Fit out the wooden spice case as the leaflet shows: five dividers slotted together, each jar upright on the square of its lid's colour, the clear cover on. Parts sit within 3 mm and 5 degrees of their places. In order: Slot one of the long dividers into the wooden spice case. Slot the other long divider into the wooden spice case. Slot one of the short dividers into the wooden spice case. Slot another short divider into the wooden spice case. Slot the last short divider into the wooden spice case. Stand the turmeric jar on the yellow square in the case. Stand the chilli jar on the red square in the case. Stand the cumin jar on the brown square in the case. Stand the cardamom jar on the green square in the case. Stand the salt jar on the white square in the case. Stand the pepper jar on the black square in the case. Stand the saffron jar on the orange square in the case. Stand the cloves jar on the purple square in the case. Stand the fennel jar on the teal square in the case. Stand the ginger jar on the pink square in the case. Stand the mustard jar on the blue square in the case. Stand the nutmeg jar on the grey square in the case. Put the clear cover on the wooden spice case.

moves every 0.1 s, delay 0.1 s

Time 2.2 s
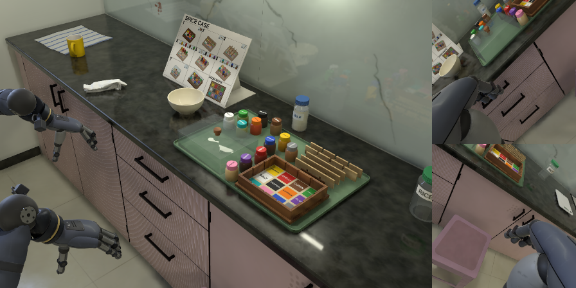C535 R432695418500600500586500552096t515488623i521606624m504606625r487607622l472604602e394694342 L396699524500600500415500448096t515512623i521394624m504394625r487393622l472396602e315680557

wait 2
R498501502502500501500
R496502505505501504500
R493504508507502506500
R490505511510503508500
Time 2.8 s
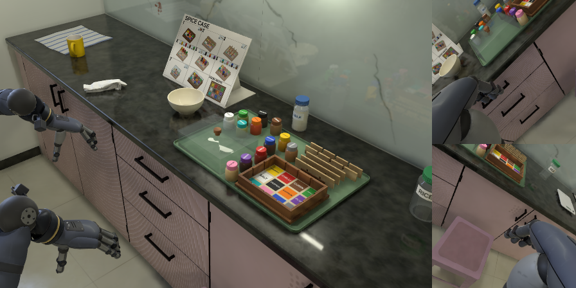C535 R431696419497600504586500551096t515488623i521606624m504606625r487607622l472604602e394695342 L396699524500600500415500448096t515512623i521394624m504394625r487393622l472396602e315680557

R487505514513503511500
R484505517515504515500
R481504519517506518500e493502492
R479501520520508522500
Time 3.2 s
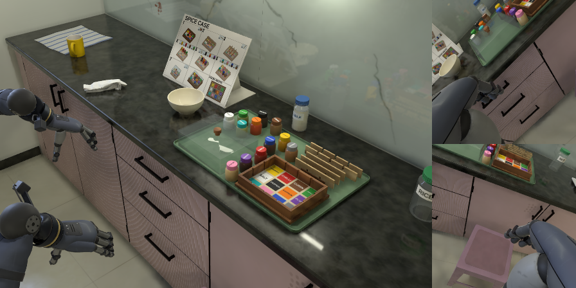C535 R424698426481596523588506547096t515488623i521606624m504606625r487607622l472604602e392697340 L396700523500600500415500448096t515512623i521394624m504394625r487393622l472396602e315680557

R476498520521510526500
R475495520522511531500
R476489519523512535500
R479484517523514539500
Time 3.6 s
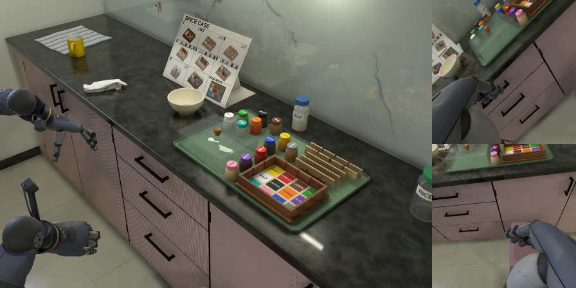C535 R413696437454570555588528539096t515488623i521606624m504606625r487607622l472604602e388698336 L396700523500600500415500448096t515512623i521394624m504394625r487393622l472396602e315680557

R482479514522516544500
R488475511521517549500
R496473507521518553500
R504474502520518556500
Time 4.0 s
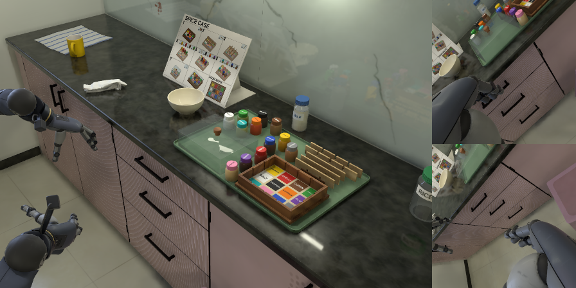C535 R405685444443509582564567537096t515488623i521606624m504606625r487607622l472604602e383700331 L396700523500600500415500448096t515512623i521394624m504394625r487393622l472396602e315680557

R513476497519517559500
R521481493519517562500
R528488489518517564500
R533496484518516565500
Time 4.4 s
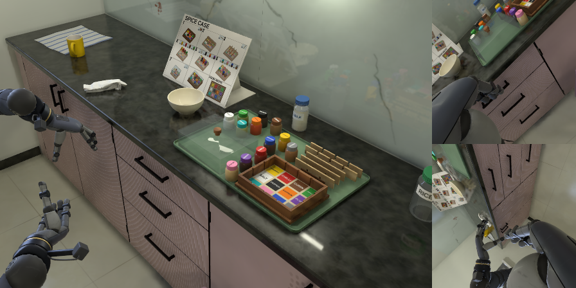C535 R412672444490449585502586552096t515488623i521606624m504606625r487607622l472604602e375700325 L396700523500600500415500448096t515512623i521394624m504394625r487393622l472396602e315680557

R536505480519516565500
R536514478519516564500
R535523476519515563500
R530530474520515561500
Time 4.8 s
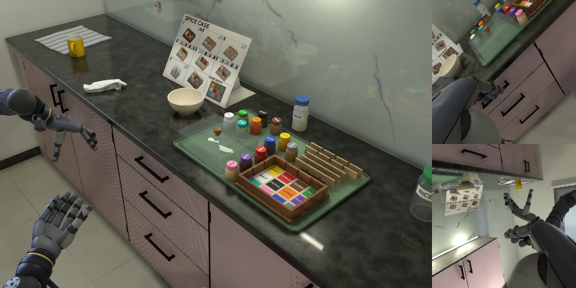C535 R430674434564455562451538578096t515488623i521606624m504606625r487607622l472604602e367698321 L396700523500600500415500448096t515512623i521394624m504394625r487393622l472396602e315680557

R525536473521517558500
R519540473520517555500
R512542474520517552500e486494495
R506542475519518548500
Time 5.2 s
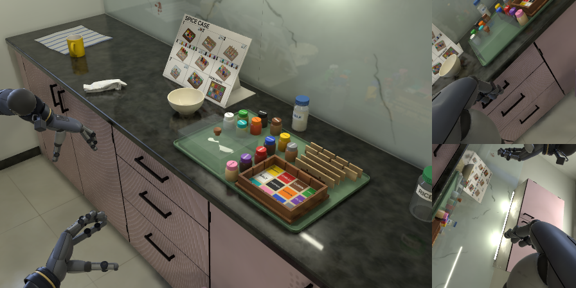C535 R443692421592514536469469590096t515488623i521606624m504606625r487607622l472604602e361696318 L396700523500600500415500448096t515512623i521394624m504394625r487393622l472396602e315680557

R501540477518519544500
R496538478516518540500
R493534481514517535500e489491497
R491530483512516530500e491490499
